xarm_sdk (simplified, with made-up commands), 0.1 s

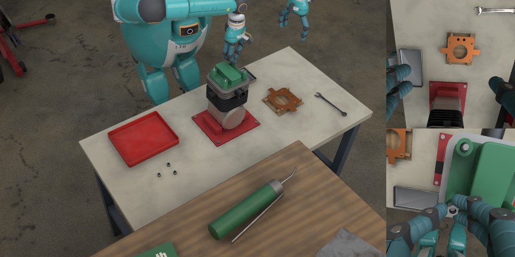R 417 23 300, 0 1 -100, 22 -98 -1, 4, tips 0 -12 146, 12 9 147, -12 10 147. L 455 279 338, 0 -1 -100, 100 -1 0, 95, tips 0 56 145, 12 -56 147, -12 -56 147. Base. Camera 1422 -826 1374, -55 36 -75, 56 83 -1
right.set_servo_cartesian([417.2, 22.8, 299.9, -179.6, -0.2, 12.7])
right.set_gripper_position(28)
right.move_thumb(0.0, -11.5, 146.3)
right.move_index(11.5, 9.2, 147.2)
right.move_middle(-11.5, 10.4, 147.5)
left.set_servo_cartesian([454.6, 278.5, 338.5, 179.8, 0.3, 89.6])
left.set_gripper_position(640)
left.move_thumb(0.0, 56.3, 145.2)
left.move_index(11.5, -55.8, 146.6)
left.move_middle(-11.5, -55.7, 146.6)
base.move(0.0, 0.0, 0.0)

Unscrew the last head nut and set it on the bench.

right.set_servo_cartesian([416.7, 22.5, 299.4, -179.7, -0.1, 24.5])
right.set_gripper_position(0)
right.move_thumb(0.0, -8.9, 145.0)
right.move_index(11.5, 6.8, 145.8)
right.move_middle(-11.5, 4.8, 146.6)
left.set_servo_cartesian([454.6, 278.6, 338.6, 179.7, 0.3, 89.7])
left.set_gripper_position(637)
left.move_thumb(0.0, 57.1, 145.4)
left.move_index(11.5, -55.3, 146.3)
left.move_middle(-11.5, -55.3, 146.3)
